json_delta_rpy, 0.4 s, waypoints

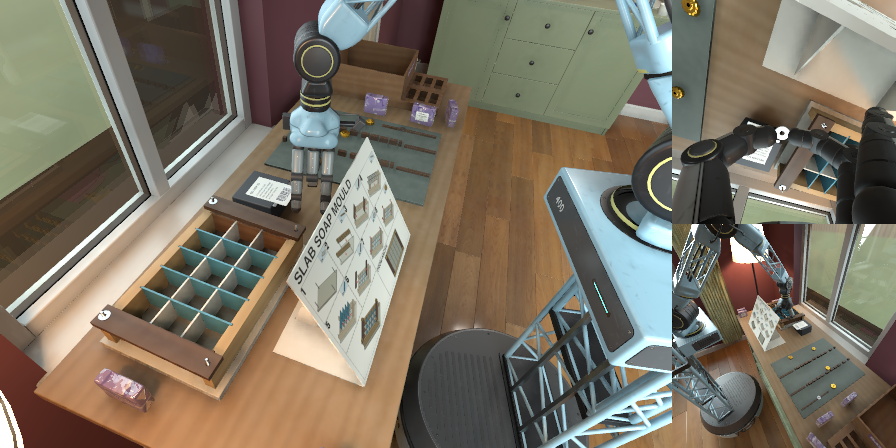R 651 -169 184, 1 0 -100, -10 99 0, 12, tips 0 -21 158, 30 110 169, 0 15 160, -30 101 174. Base. Camera 549 500 726, 4 -70 -72, -99 -12 6

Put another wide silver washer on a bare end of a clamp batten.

{"arm": {"position": {"x": 23.6, "y": 83.4, "z": -23.5}, "rotation": {"roll": 0.6, "pitch": -0.1, "yaw": 12.8}, "grip": 0.00, "thumb": {"thumb_x": 0.0, "thumb_y": 3.0, "thumb_z": -1.3}, "index": {"index_x": 0.0, "index_y": 1.9, "index_z": -1.4}, "middle": {"middle_x": 0.0, "middle_y": -4.5, "middle_z": -2.0}, "ring": {"ring_x": 0.0, "ring_y": -0.1, "ring_z": 0.1}}}
